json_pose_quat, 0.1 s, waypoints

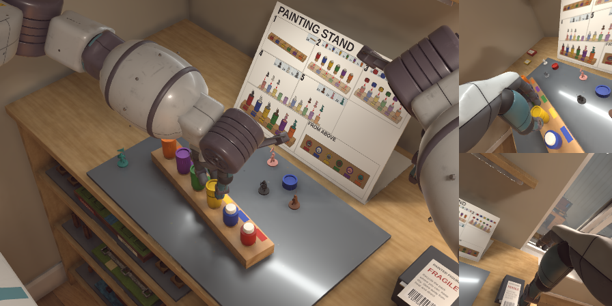R 705 -207 400, 12 1 -99, 99 -10 12, 119, tips 21 -14 152, 30 130 154, 6 130 155. L 567 179 104, 0 0 -100, -22 -98 0, 27, tips 21 -33 154, 34 -81 155, 9 -81 155. Camera 55 -473 997, 46 55 -70, 76 -64 0
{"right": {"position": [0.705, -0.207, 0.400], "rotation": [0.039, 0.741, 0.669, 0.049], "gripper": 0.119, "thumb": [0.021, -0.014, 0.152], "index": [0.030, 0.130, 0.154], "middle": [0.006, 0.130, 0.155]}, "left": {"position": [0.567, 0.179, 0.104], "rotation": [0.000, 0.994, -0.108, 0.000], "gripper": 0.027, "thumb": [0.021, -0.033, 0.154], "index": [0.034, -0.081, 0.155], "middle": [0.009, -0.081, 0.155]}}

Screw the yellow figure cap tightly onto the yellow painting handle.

{"right": {"position": [0.706, -0.207, 0.400], "rotation": [0.038, 0.738, 0.672, 0.049]}, "left": {"gripper": 0.010, "thumb": [0.023, -0.051, 0.149], "index": [0.033, -0.073, 0.152], "middle": [0.008, -0.072, 0.151]}}
